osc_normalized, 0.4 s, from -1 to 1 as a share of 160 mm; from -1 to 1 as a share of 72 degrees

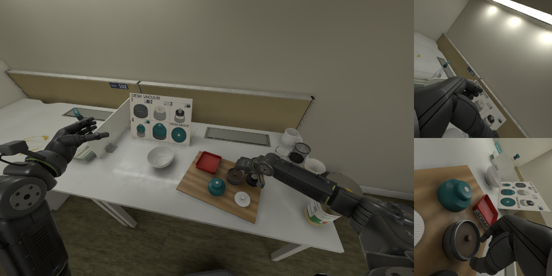R 532 -228 84, 27 -18 -95, 54 84 -1, 18, tips 13 18 104, 13 60 105, 5 37 62, -8 34 55, -18 33 49. L 477 253 459, 67 -73 -11, -73 -68 4, 81, tips 13 10 103, 18 -89 104, 3 -89 105, -11 -90 102, -24 -88 86. Base. Camera 135 -9 719, 72 -8 -69, -11 -99 0

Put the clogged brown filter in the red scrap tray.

[0.020, 0.074, -0.003, -0.001, 0.001, 0.021, 0.81, 0.001, 0.030, -0.004, 0.003, -0.026, -0.006, 0.000, 0.000, 0.000, 0.000, 0.000, 0.000, 0.000, 0.000, 0.000, 0.000, 0.002, 0.000, 0.000, 0.000, 0.000, -1.00, 0.000, 0.000, 0.000, 0.000, 0.000, 0.000, 0.000, 0.000, 0.000, 0.000, 0.000, 0.000, 0.000, 0.000, 0.000, 0.000, 0.000, 0.000]
